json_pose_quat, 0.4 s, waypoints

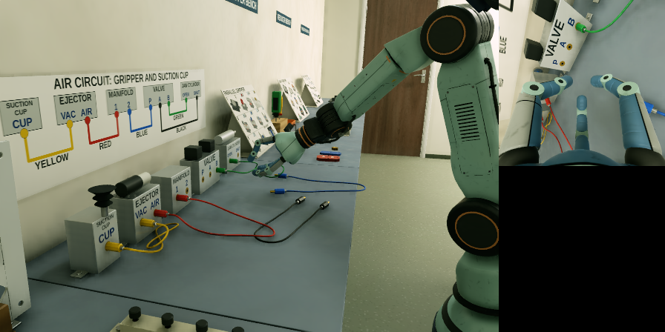R 525 -185 85, 83 -4 -56, -56 3 -83, 33, tips 0 -25 147, 21 12 147, -21 12 146. Base. Camera 234 851 371, 28 -92 -26, -96 -29 0
{"arm": {"position": [0.525, -0.185, 0.085], "rotation": [0.323, -0.610, 0.640, -0.339], "gripper": 0.033, "thumb": [0.000, -0.025, 0.147], "index": [0.021, 0.012, 0.147], "middle": [-0.021, 0.012, 0.146]}, "base": [0.000, 0.000, 0.000]}

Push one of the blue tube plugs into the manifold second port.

{"arm": {"position": [0.423, -0.233, 0.065], "rotation": [0.342, -0.750, 0.511, -0.244]}}
